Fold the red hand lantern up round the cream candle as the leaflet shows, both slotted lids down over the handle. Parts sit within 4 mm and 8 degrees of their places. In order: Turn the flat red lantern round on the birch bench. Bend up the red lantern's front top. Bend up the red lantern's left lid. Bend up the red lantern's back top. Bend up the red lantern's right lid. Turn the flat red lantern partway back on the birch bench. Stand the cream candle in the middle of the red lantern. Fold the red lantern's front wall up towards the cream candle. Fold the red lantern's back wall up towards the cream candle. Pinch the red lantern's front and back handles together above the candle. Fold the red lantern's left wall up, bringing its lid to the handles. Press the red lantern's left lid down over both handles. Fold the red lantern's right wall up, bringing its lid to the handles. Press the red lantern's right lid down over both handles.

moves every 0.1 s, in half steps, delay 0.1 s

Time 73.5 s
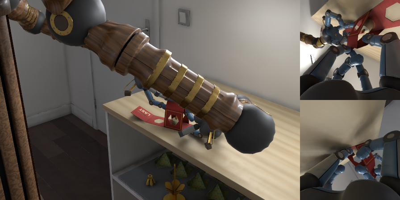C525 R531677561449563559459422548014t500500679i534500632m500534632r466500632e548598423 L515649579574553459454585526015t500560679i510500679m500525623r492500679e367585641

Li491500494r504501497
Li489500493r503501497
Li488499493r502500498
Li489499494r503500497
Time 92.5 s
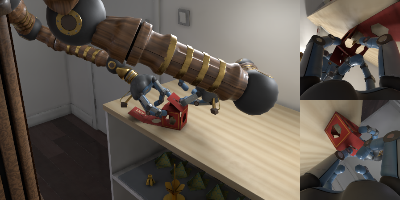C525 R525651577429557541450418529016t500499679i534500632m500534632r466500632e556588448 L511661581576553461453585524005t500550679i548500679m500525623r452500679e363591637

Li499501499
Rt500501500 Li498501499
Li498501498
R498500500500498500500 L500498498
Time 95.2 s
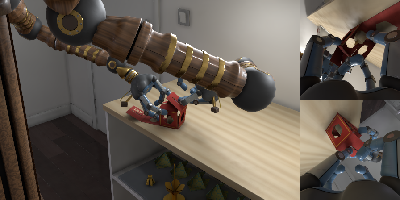C525 R524652579427557537449418526015t500500679i534500632m500534632r466500632e556588453 L511661581576553461453585524030t500574679i547500679m500525623r452499678e363591637

Rt500499500 Lt500507499r500501501
Li494500500
Lt500507498i493500500r501502500
Lt500506499i492500500
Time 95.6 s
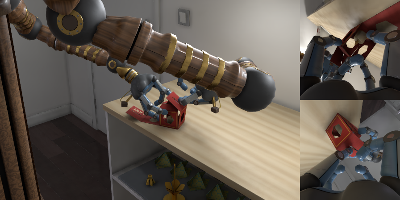C525 R524652579427557537449418526015t500500678i534500632m500534632r466500632e556588453 L511661581576553461453585524030t500575679i543500679m500525623r452499679e363591637

Lt500505499i493500500
Lt500504500i495500499
Lt500503502i498500499r502501499
Lt500502503i501500498
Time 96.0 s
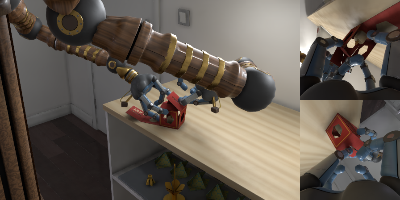C525 R524652579427557537449418526015t500500678i534500632m500534632r466500632e556588453 L511661581576553461454585524030t500575678i540500680m500525623r452500679e363591637

Rt500500501
Lt500501500i502500500r501500500
Lt500502498i503501501
Rt500498501 Lt500503497r502501500
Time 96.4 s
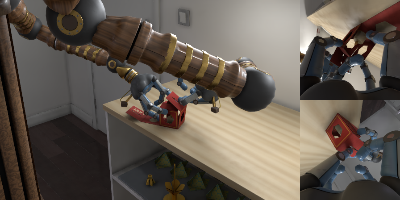C525 R524652579427557537449418526014t500500679i534500632m500534632r466500632e556588453 L511661581576553461453585524029t500573680i542500679m500525623r452500679e363591637

Rt500499500 Lt500504497i500501500
Lt500504498i499500500r503501499
Rt500498500 Lt500504500
Rt500499500 Lt500502503
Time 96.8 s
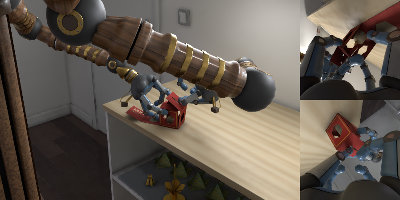C525 R524652579427557537449418526014t500500679i534500632m500534632r466500632e556588453 L511661581576553462453585524030t500575676i543500679m500526623r453500679e363591637

hold
Rt500501500 Lt500500503r499500500
R498500500500498498500 Lt500500502
R496500500502496498500t500499500 L500502496t500501501r498499501
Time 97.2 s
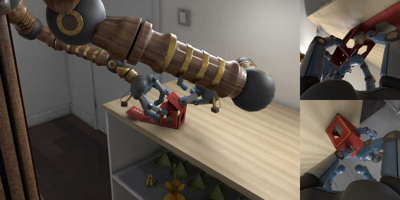C525 R524652579427557537449418526014t500500678i534500632m500534632r466500632e556587453 L511661581576553462453585525028t500573680i543500679m500525623r453500679e363591637

R492500503502496500500t500499500 Lt500503500r499499500
R490502503500496500500t500499501 Lt500506499r501500500
R490502503t500500501 Lt500508498i499500499m499500501
R490500501t500499501 Lt500510497
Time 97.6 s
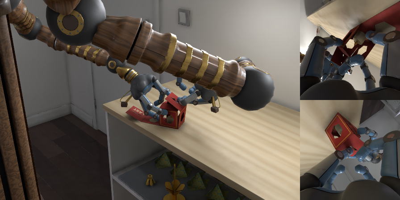C525 R523652580426558535448418524013t500501678i534500632m500534632r466500632e556588455 L511661581576553462453585525028t500573679i543500679m500525623r452500679e363591637

R490500501 Lt500511497i498499499
R492502501 Lm501500500
R492502501 L500502498t500509501r502500499
Rt500497501 Lt500507503i498499500
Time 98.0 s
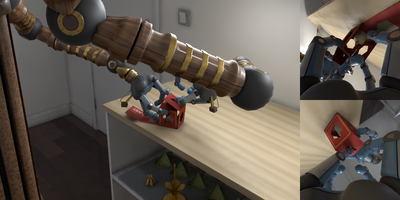C525 R522652580426558535448418524013t500502678i534500632m500534632r466500632e556588455 L511661581576553461453585524031t500576676i542500679m500526623r452500679e363591637

Rt500496502 Lt500502504r503499499
Lt500500504
Lt500501504r503500500
Rt500495503
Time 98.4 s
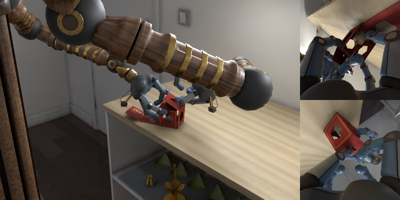C525 R521652580426558535448418524012t500502678i534500632m500534632r466500632e556588455 L511661582575554462452584525028t500573681i543499679m500526623r453499679e363591637

R498500500
R496500500t500494503
R494502501 L500500496497500494500
R494500503t500497501 L496500496495500492500
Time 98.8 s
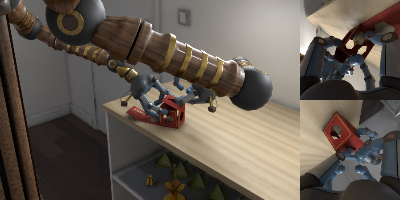C525 R520653581426558535448418524016t500498680i534500632m500534632r466500632e556589456 L511661582575554462452584525027t500571683i543498679m500526623r453499679e363591637

R496500502 L496500496495500490500
R498500502t500499500 L496500496495500490500
R498502502 L498500496497500492500
R498502502 L500500496497500494500
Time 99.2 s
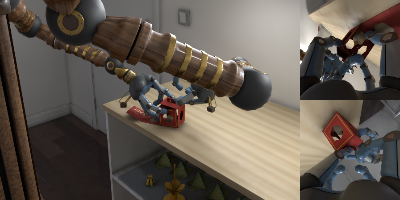C525 R520653582426558535448418524016t500498679i534500632m500534632r466500632e555589457 L510661582578549460457587522027t500571683i543498679m500526623r453499679e363587639

R500502500t500499501e501496512
R500502500t500499501 L501500494
Rt500500501
Rt500499501
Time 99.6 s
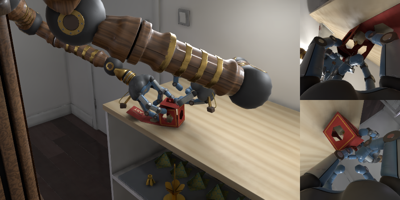C525 R520654582426558535448418524015t500500679i534500632m500534632r466500632e555588457 L510661582578548460458588522027t500572683i543499679m500526623r453499679e363586640

hold
hold
R502500496 L503500492500500500500
R506502495 L503500492502500502500
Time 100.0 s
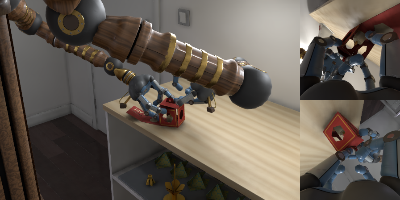C525 R520654582426558535448418524015t500500679i534500632m500534632r466500632e555588457 L510661582578548460457588522027t500572683i543499679m500526623r453499679e363587639

R506504495 L505500491502500504500
R506504495500502500500 L505502491502500504500
R507504493 L505502491502500504500
R507504493 L503500494500500504500
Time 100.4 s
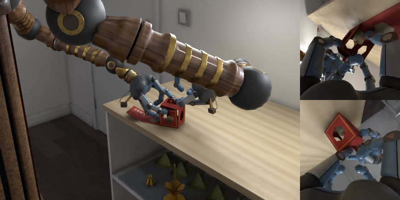C525 R522655581426558535448418525014t500500679i534500632m500534632r466500632e555589456 L511661582576552462453585524027t500572683i543499679m500526623r453499679e362592637

R504504496 L503500494500500502500
R500506498 L501502494500500500500t500503496i499501499r500501500
R496506500 Lt500507495i498502499r500501499
R494504501 L500500496t500507495i498504499
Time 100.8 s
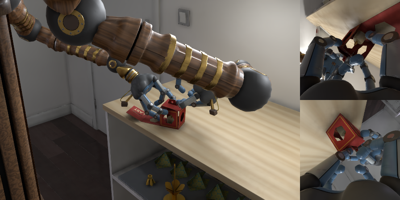C525 R522656581426558535448418524014t500501679i534500632m500534632r466500632e555590456 L511661581575554462452584525028t500573679i543499679m500526623r452500679e363592636

R494504501 Lt500507495i497504499r501502498
R496504500t500497501 Lt500507496
Lt500506499i497501499r502501499
R498500498 Lt500502504i497498500r503499500
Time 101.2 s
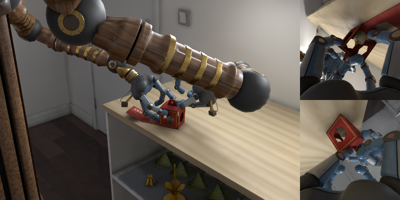C525 R522656581426558535448418524013t500502678i534500632m500534632r466500632e555590457 L511661581576553462453585524032t500577674i542502679m500526623r452501678e363592637

hold
R498502498 L500500498500500500500t500497505i500497500r502498501
Rt500496502 Lt500489503i508499500r494499501
Lt500482501i507500499r491500500
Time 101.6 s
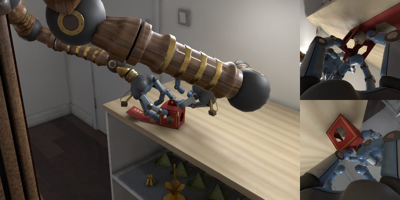C525 R522656581426558535448418525013t500502677i534500632m500534632r466500632e555590457 L511661581575554462452584525026t500571680i544500679m500526623r451499679e363592637

Lt500479498i507501499r492501499
Lt500490498i504501500r497501499
Rt500495503 Lt500500499i501500500
Lt500504500r501500500
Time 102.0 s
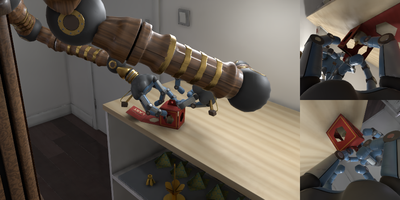C525 R522656581426558535448418525013t500501678i534500632m500534632r466500632e555590457 L511661581575553462452585524009t500554679i550501679m500526623r444500678e363592637

Rt500495503 Lt500503500
Rt500494503
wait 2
L490496503500498500500
L481492508500496500500
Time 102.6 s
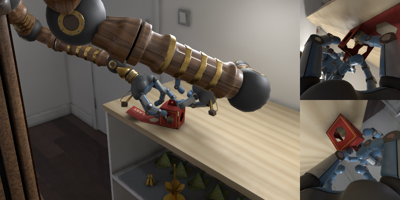C525 R522656582426558535448418525013t500501678i534500632m500534632r466500632e555590457 L511661582576553462452585524012t500557679i550500679m500526623r445500678e362592636

Rt500493504 L463486515
L450484521498498500500
L438482528500498502500
L431480531502500504500
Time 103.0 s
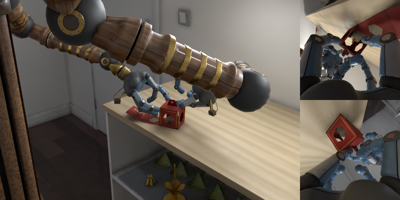C525 R522656582426558535448418524014t500501679i534500632m500534632r466500632e555590457 L500658587576554464451584523012t500557679i550500679m500526623r445500678e351586637

Rt500492504 L423480531503502508500
L420480529503502510500
Rt500491504 L428482527505500510500
L442484519505500510500
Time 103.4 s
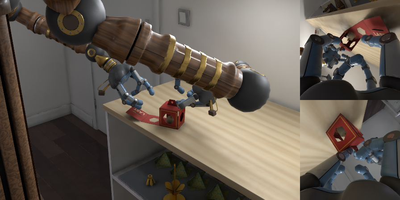C525 R522656582426557535448418524014t500501679i534500632m500534632r466500632e555590457 L484654594573559466446580525012t500557679i550500679m500526623r445500678e340568640

L467492509
Rt500492503 L490498501500502502500
Rt500493503
hold
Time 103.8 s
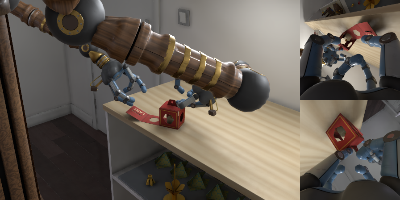C525 R522656582426558535448418525014t500500678i534500632m500534632r466500632e555590457 L479653596571562466444579526012t500557679i550500679m500526623r445500678e339562641

Rt500494503 Lr500500501
Lt500488503i496499503m500498509r505499503
Lt500461503i492497508m499484539r510498508
Lt500437493i486496509m499467555r515497510
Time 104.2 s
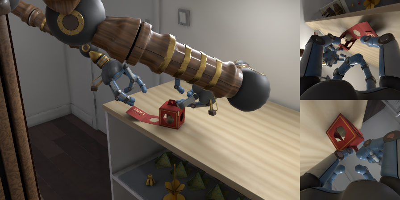C525 R522656582426558535448418525014t500501678i534500632m500534632r466500632e555590457 L479653596571562466444579526000t500541683i548499683m500523638r448499683e339562641

Lt500430478i484496506m499455549r517497507
Rt500494503 Lt500453478i488497503m499461527r516498502
Lt500462476m500480511r511499500
Rt500495503 Lt500493495i495499499m500499500r504500500
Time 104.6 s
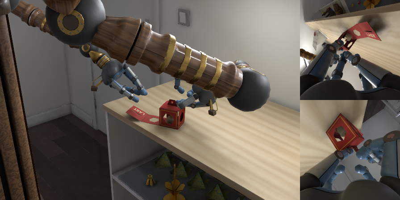C525 R522656582426558535448418525013t500501678i534500632m500534632r466500632e555590457 L479653596571562466444579526000t500479666i535495690m499471689r465497690e339562641

Rt500493504 Lt500502501i494501495m500509493r504501496
Rt500494504 Lt500506503i492503482m501507481r507502482
Rt500493504 Lt500509505i497504461m501500461r503503460
Lt500517510i508504452m501492452r497502451
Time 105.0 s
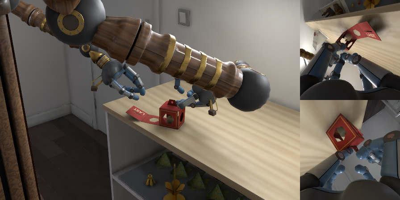C525 R522656582426558535448418525014t500501679i534500632m500534632r466500632e555590457 L479653596571562466444579526000t500480665i521498669m499470675r477499669e339562641

Rt500492504 Lt500514509i513502465m501494459r490501464
L500498496t500514508m501497481r490501483
Rt500491504 Li505500494m500495496r494501494
Rt500494503 Lt500505503m500498497r497500498
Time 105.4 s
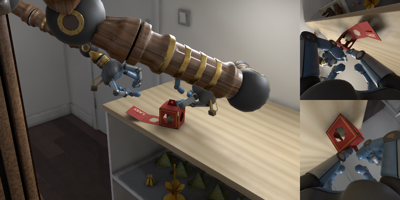C525 R522656582426558535448418524014t500500679i534500632m500534632r466500632e555590457 L479653596571562466444579526014t500500677i533500633m500466636r467500633e339562641

Rt500493503 L498500498
R498496498t500492504 L490506501m500500498
R498490498t500491504 L480512504502500502500t500499500m500501499
R500486498 L468522505502500504500
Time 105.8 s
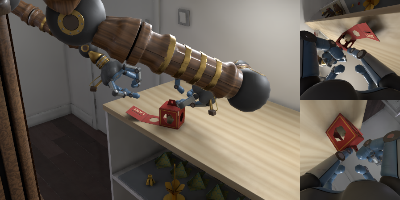C525 R521655582426558535448418525017t500497681i534500632m500534632r466500632e555590457 L477655597571562466444578527017t500501678i534500632m500465633r466500632e338561641

R506486495500500498500t500495502 L461528508503500506500e477506490
R515488491497500494500t500498501e511478505 L457530510503500506500e464524479
R523494488497498492500t500504498e511476505 L457532508503500506500e470518483
R519502490497498494500t500507497 L461534508
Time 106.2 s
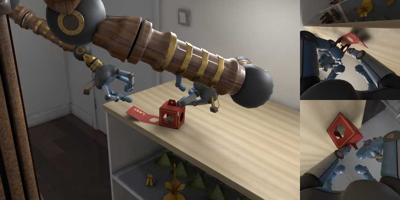C525 R525653580428561534445421525021t500493682i534500632m500534632r466500632e557586456 L468662599568565467441576528015t500500678i534500632m500466632r466500632e331563638

R511510493t500506497 L467536507502500504500
R504512496 L476544504
R502510496 L488548501
R500508496 L494542499
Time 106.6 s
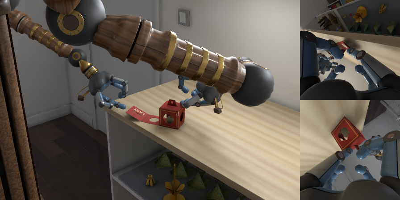C525 R526656580429562533444421526015t500500679i534500632m500534632r466500632e556587457 L462671601567566468440575528015t500500678i534500632m500466632r466500632e328568635

R500506498 L496528498
L498514498
hold
hold
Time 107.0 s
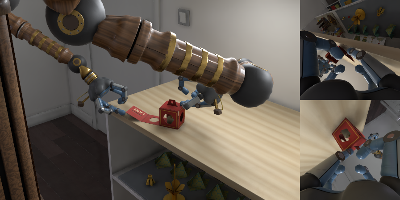C525 R526657580429562533444421526012t500502678i534500632m500534632r466500632e556587457 L462676601567567468440575528015t500500678i534500632m500466632r466500632e328571634

Rt500497502
Rt500496502 L502498496
L511500493
L521500488e518520502
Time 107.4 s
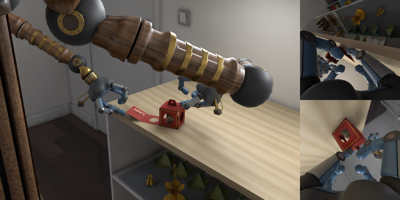C525 R526657580429562533444421526013t500502678i534500632m500534632r466500632e556587457 L463676601567567468440574528015t500500678i534500632m500466632r466500632e330571635

Rt500495502 L529500483e511538493
Rt500495503 L533498483e515540493
L527490485500500498500e516522499
Rt500495503 L521480488497500494500e510506503
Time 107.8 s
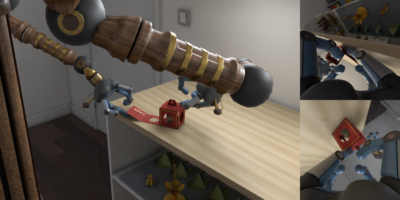C525 R526657580429562533444421526013t500501678i534500632m500534632r466500632e556587457 L469675598567566468440575528015t500500678i534500632m500466632r466500632e332577634

Rt500494503 L517470490497498492500e504498504
L515462491497500492500e500496502
L515456489497500492500e500494502
Rt500493503 L519454488497500492500
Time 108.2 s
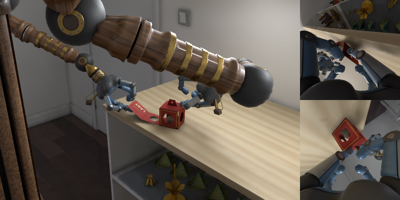C525 R526657580429562533444421526013t500501678i534500632m500534632r466500632e556587457 L473667596571562466444579526015t500500678i534500632m500466632r466500632e331576634

L523454486497500494500
Rt500493504 L527456483497500494500
Rt500494503 L533460483497500494500
Rt500493504 L536462481
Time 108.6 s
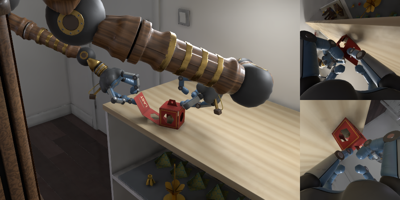C525 R526657580429562533444421526013t500501678i534500632m500534632r466500632e556587457 L479658593574558465447581524015t500500678i534500632m500466632r466500632e333576635

L542462478
L544466476
Rt500492504 L546470474
L548474473
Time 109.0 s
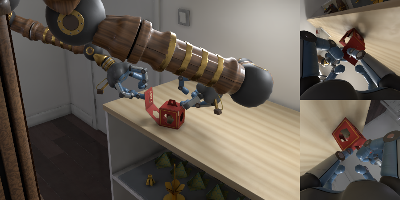C525 R526657580429562533444421526013t500501678i534500632m500534632r466500632e556587457 L489651588574558465448582524015t500500678i534500632m500466632r466500632e339582635

L548480477
L544486478
Rt500492504 L538492478
R498502496 L534494481
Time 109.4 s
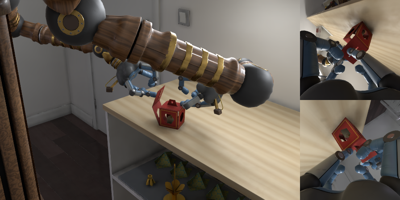C525 R526657580428561533444421526013t500501678i534500632m500534632r466500632e556587457 L499648584574558465448582524015t500500678i534500632m500466632r466500632e347589635

Rt500491504 L529496483
L525498486
Rt500491505 L521500488
Rt500492505 L515502491
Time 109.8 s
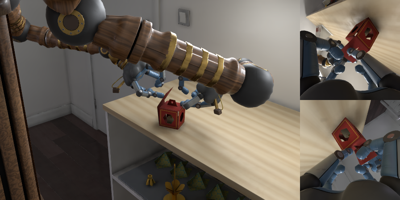C525 R526656580429561533444421526014t500500678i534500632m500534632r466500632e556587457 L505648581574558465448582524015t500500678i534500632m500466632r466500632e353593634

Rt500491505
Rt500490505
L500498498
hold
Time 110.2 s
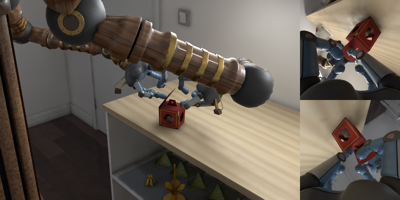C525 R526656580429561533444421526014t500500679i534500632m500534632r466500632e556587457 L506648581574558465448582524015t500500678i534500632m500466632r466500632e354594634

hold
L503502494
L507506491
L509508491
Rt500490504 L509508493
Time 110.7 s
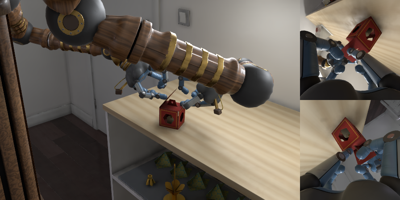C525 R526656580429561533444421526014t500500679i534500632m500534632r466500632e556587457 L507649580574558465448582524015t500500678i534500632m500466632r466500632e356596633

L508508495
L506506495
Lt500501501
Rt500491504
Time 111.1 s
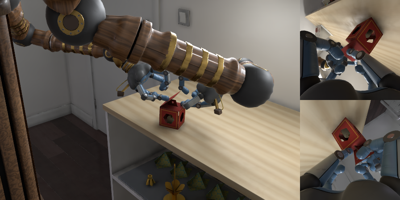C525 R526656580429562533444421526015t500500678i534500632m500534632r466500632e556587457 L508650579574557465448582524012t500497676i534500632m500466632r466500632e357597633

Rt500492504 Lt500503502
Lt500505503
Rt500491505 Lt500506504
Rt500493504 L500500498
L498498500t500507504
